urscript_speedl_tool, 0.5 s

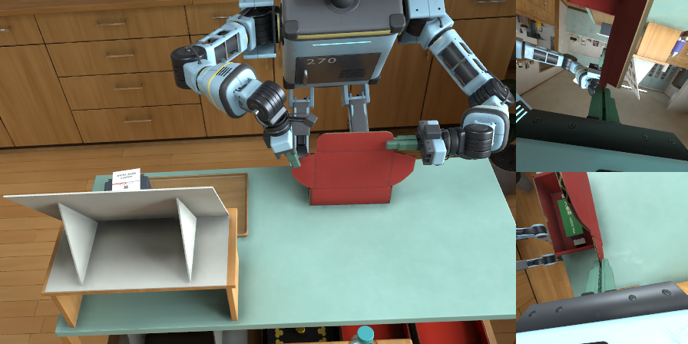R 34 1009 1011, 30 95 -1, -2 -1 -100, 2. L 267 957 1007, -100 -1 2, -2 1 -100, 2. Base. Camera 1184, -4 72 70, 100 6 0

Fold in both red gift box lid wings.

speedl(in_tool([0.000, 0.000, 0.000, 0.00, 0.00, 0.00]), a=5) # right
rq_move(255) # right
speedl(in_tool([0.004, -0.016, 0.000, 0.01, 0.01, 0.75]), a=5) # left
rq_move(255) # left
set_base([0.000, 0.000, 0.000])
